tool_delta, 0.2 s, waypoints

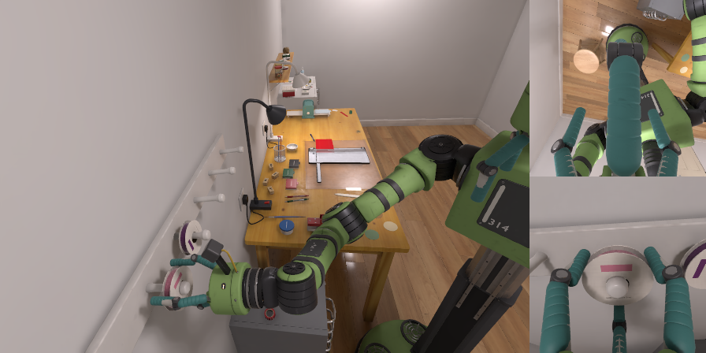R -205 426 272, -98 13 13, 5 -48 88, 74. L 314 241 267, 0 100 0, -61 0 79, 102. Camera 1731, -5 57 82, 100 8 0

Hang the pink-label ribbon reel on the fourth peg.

R500500487500500500499 L500500500
